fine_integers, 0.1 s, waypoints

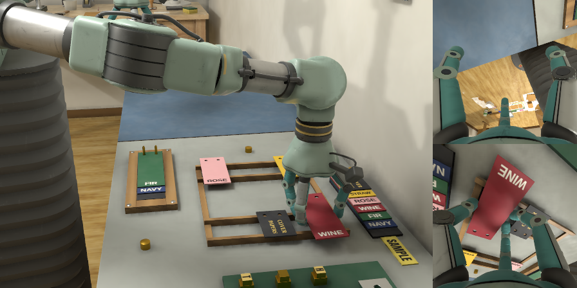R 595 -456 851, 0 0 -100, -98 20 0, 45, tips 0 -58 146, 12 10 147, -14 10 147. L 404 175 1051, 0 0 -100, 0 -100 0, 142, tips 0 82 147, 71 -41 147, -71 -41 147. Base. Camera 228 -1071 1295, 28 87 -40, 95 -31 -1
59479,-45645,85083,19824,-24369,-53,4473,0,-5789,14626,1232,990,14694,-1413,1015,14716,40351,17503,105127,-31398,-13,36,14210,0,8201,14657,7109,-4106,14652,-7109,-4104,14653,0,0,0

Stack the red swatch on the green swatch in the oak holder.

54914,-40104,88563,19830,-24363,-38,2956,0,-5046,14641,1019,555,14550,-1386,809,14636,40327,17585,105128,-31406,-13,14,14210,0,8202,14656,7109,-4106,14652,-7109,-4104,14653,14,-17,2
